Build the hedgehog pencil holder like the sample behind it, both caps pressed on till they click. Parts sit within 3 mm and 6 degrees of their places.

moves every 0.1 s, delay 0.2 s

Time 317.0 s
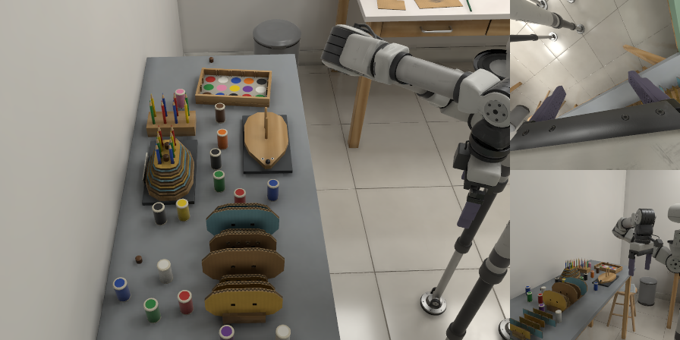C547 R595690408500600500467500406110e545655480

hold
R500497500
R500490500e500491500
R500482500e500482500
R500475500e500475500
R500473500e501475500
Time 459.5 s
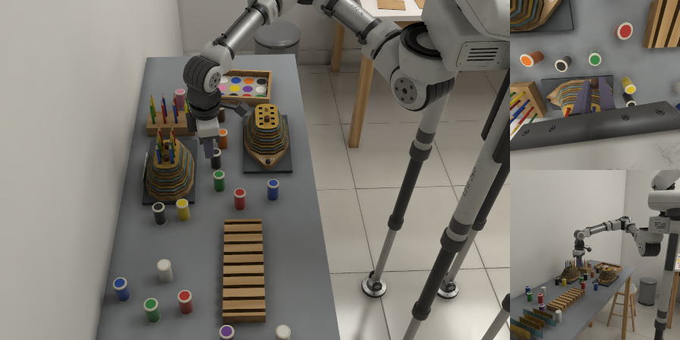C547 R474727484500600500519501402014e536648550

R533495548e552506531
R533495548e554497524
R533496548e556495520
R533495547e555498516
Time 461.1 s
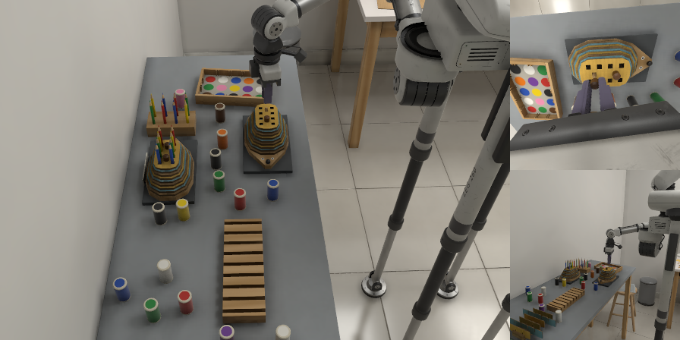C547 R507728530500600500519500402014e587652569

R499513500
R500510500
R500510500
R500510500
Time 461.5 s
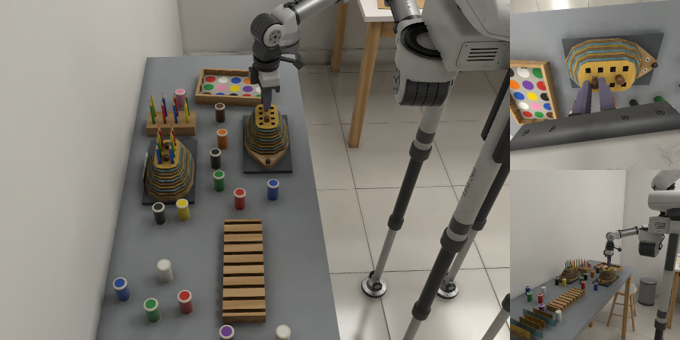C547 R506734531500600500519500402014e586656570

R500510500
R500513500e498504501
R500516500e498505501
Re498505501
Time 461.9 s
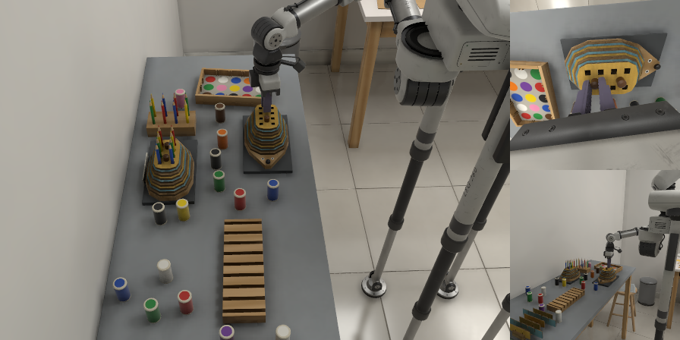C547 R506735531499600500519500402014e586657570

hold
R500507500
R500503500499500500509
R500502500
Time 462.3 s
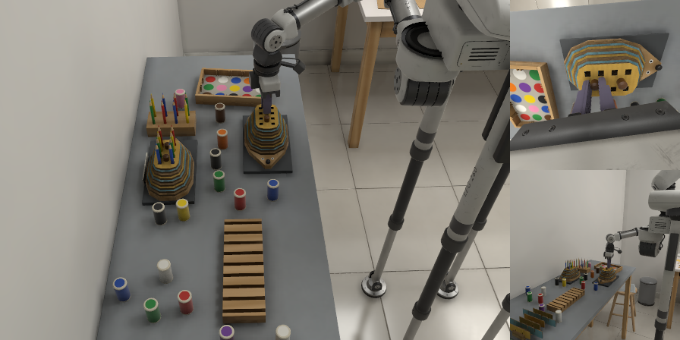C547 R506736531500600500519500402014e585657570

hold
hold
hold
hold
R500502500500500500509
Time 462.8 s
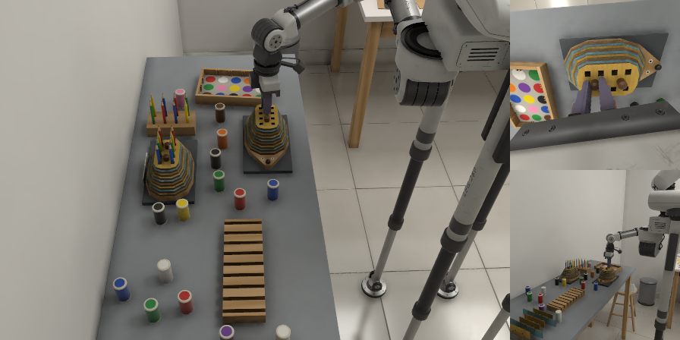C547 R506736531499600499519499402015e586657570

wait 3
R500501500
R500499500
R500498500
R500496500
R500494500
R500493500500501500509
hold
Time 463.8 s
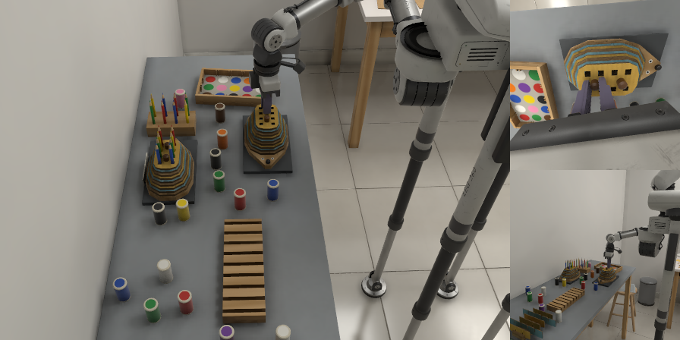C547 R506736531500600499519499402015e586657570

R500497500
hold
hold
hold
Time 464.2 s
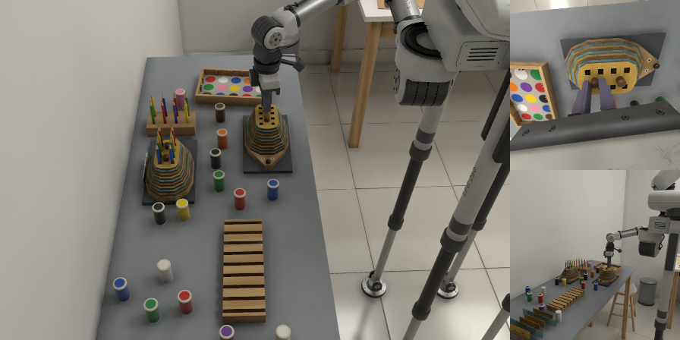C547 R506734531500600499519499402015e586656570

hold
hold
R500499500500500500511
hold
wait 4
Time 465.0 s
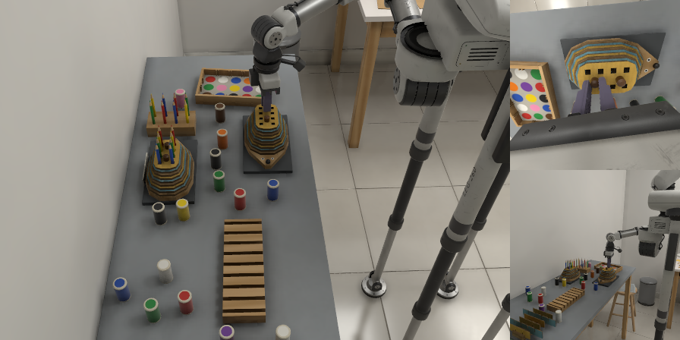C547 R506734531500600499519499402026e586656570

R499496500
R496488501
R486484502
R471486505500502500500e475493496
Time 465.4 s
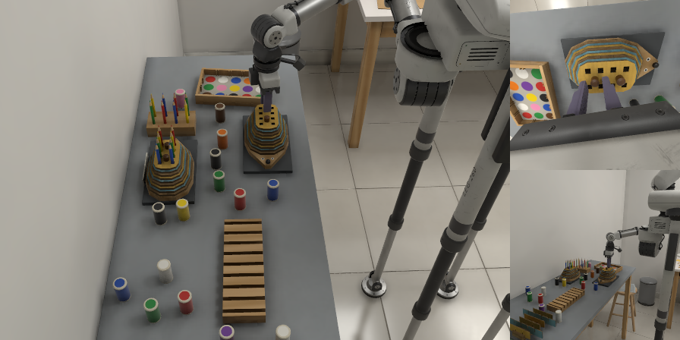C547 R506732531500600499519499402026e586656570

R456489507500503500497e463496495
R448490508501504500500e455499493
R445490508501504500500e453502491
R444489509500504500500e453501488
